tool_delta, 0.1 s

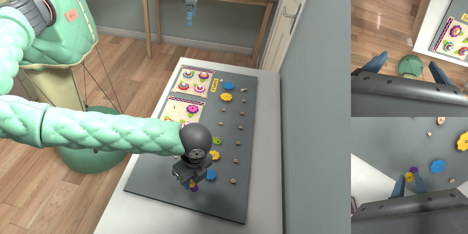R 51 680 372, 0 100 0, 80 0 60, 25. L 81 531 1192, 0 100 0, -21 0 -98, 110. Camera 739, 0 72 69, 100 0 0

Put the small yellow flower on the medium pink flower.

R540536499500500496499 L500500500500500500500
